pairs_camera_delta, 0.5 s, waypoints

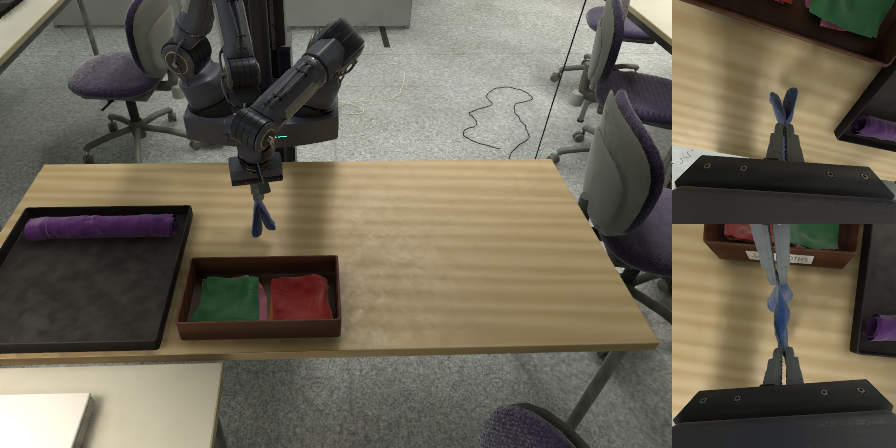R -204 -144 1300, 5 90 43, -98 13 -17, 5. L -181 -70 1218, -8 52 85, -98 13 -17, 3. Base. Camera 927, 1 -74 -67

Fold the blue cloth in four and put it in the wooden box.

R: position x=-27 y=+1 z=-30 rotation rx=-0.7 ry=-15.7 rz=-10.9 grip=+2 | L: position x=+8 y=-8 z=-20 rotation rx=-0.5 ry=-15.8 rz=-10.8 grip=-3 | base forward=+0 left=+0 turn_left=+0.0
